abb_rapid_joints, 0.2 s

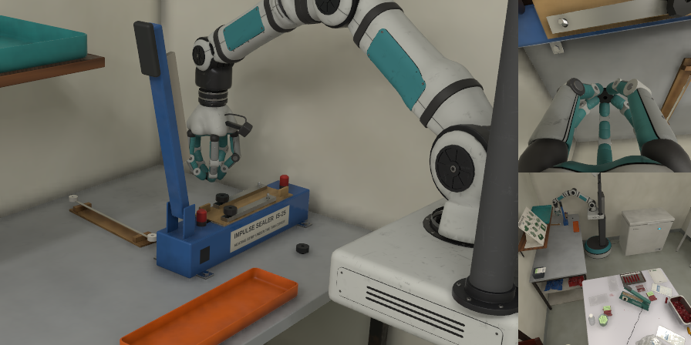R joints 11 50 70 0 60 -43, 717 -126 895, 0 0 -100, 85 53 0, 19, tips 0 -18 146, 17 -5 146, 11 15 146, -10 14 146, -15 -5 145. Torso joints 650. Base. Camera -454 1107 1498, 61 -72 -33, -75 -66 5
MoveAbsJ [10.9,50.0,69.5,-0.2,60.3,-42.9], vmax, fine, tool0;
g_MoveTo 19.2;
Set_thumb [0.0,-17.5,145.8];
Set_index [17.3,-5.5,146.0];
Set_middle [10.5,14.9,146.0];
Set_ring [-10.1,13.7,145.6];
Set_little [-15.2,-5.5,145.4];
Set_torso [649.7];
Set_base [0.0,0.0,0.0];

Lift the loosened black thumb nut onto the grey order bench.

MoveAbsJ [10.6,52.7,68.8,-0.2,58.0,-17.1], vmax, fine, tool0;
g_MoveTo 4.3;
Set_thumb [0.0,-3.6,137.7];
Set_index [-2.2,0.7,133.6];
Set_middle [2.1,-2.8,134.5];
Set_ring [-1.3,-1.8,135.2];
Set_little [-0.2,2.4,135.4];
Set_base [0.0,0.1,0.0];
